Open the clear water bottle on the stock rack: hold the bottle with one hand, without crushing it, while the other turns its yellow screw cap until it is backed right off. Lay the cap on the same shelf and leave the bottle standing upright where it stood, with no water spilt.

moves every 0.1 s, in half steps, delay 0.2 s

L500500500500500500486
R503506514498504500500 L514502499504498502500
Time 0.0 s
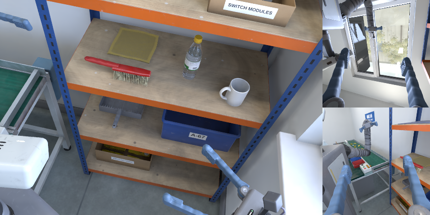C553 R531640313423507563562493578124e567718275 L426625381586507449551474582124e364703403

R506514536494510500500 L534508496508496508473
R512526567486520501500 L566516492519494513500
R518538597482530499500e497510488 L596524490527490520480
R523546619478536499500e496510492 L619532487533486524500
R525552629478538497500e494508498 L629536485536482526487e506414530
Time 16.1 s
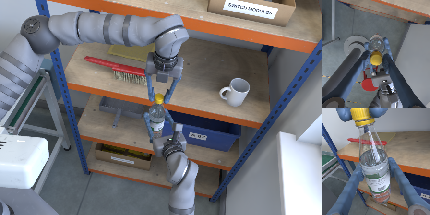C553 R520706395471523593595500530052e540744270 L521680392499600500599501489030e440629398

L500498500502446498500
L502498500500410498500
L502498502500380500500e504518508
L500498502500364500500e504522508
L500498502502358500500e504522508
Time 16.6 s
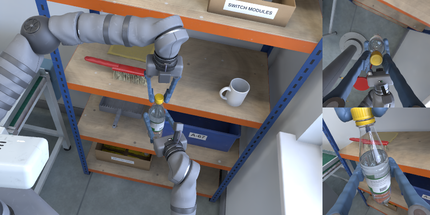C553 R520707395468523592594500533052e541743270 L521680391500600500599500511030e439630398

L500498502502360498500e502520508
L500498502502360500500e502520508
L502498502502362500500
L500498502504362500500
L500498502504362500500
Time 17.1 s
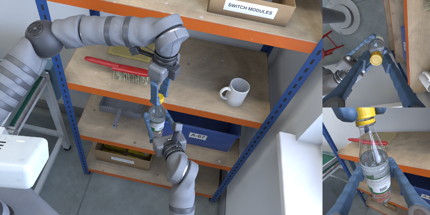C553 R520707396470523593595500531051e540744270 L521680392499600499545502589029e441634400

L500498502504360500500
L500498502504360500500e508524506
L500498502504362500500e510526503
L500498502504362502500e510522501
L500498502504362502500e508510500
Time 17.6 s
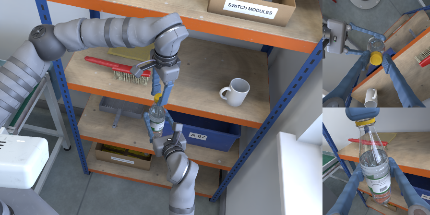C553 R520707396470522593595500531051e540744270 L521679392500600498449502586030e442639401

L500498500502360502500e506500498
L500498500502362502500e504496496
L500498500502362502500e502492496
L500498500502362502500e504494496
L500496500500362502500e504492496
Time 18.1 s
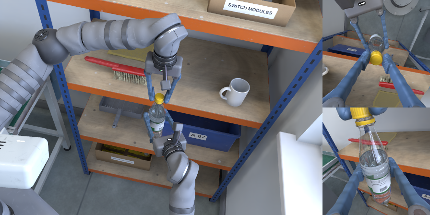C553 R520707396470523593595501531051e540744270 L521679392501600499400501503029e442642402

L500496500500360502500e502494496
L500496500500360502500e502496498
L500496500500362500500e500494498
L500494500500362500500
L500494502500364500500
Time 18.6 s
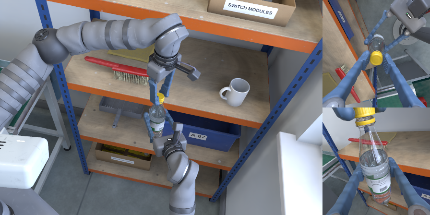C553 R520706396470523593595500531051e541744270 L521679392500600500443500418029e443641401

L500494502502374500500
L500494502502392500500
L500498498500430500500
L500500500500464500500
hold
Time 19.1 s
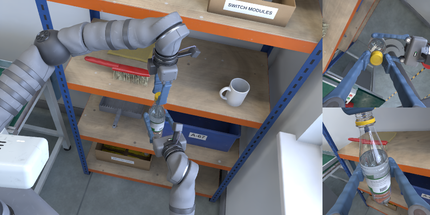C553 R520707395470523593595500531051e540744270 L521678392500600500533500405029e444643401

hold
hold
L498484500
L496470498500504500500
L488462499500514498500
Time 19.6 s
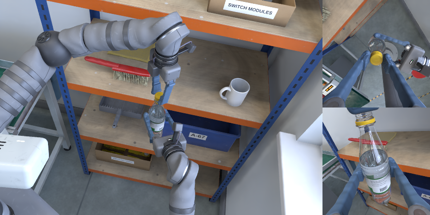C553 R520707395470523593595500531051e541744270 L521678392500600500547500412029e444643401

L476466499500528496500
L460478504500540494500
R500498502 L450488507502546494500
R505498510 L444502509506548494500
R511496523 L443514515510546491500
